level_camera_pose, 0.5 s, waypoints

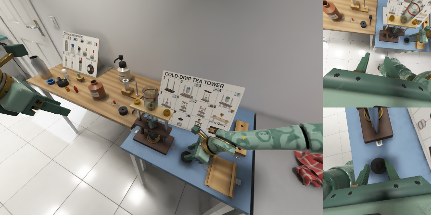R 127 601 295, -46 86 23, 44 0 90, 44. L -287 274 268, 29 87 40, 82 -1 -57, 42. Base. Head -4 45. Camera 662, 0 71 70, 100 0 0
R532650324454586523544500590044 L428568317529587540582499443042 B500500500 E500500

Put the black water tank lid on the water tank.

R532658324454586523544500590044 E501500
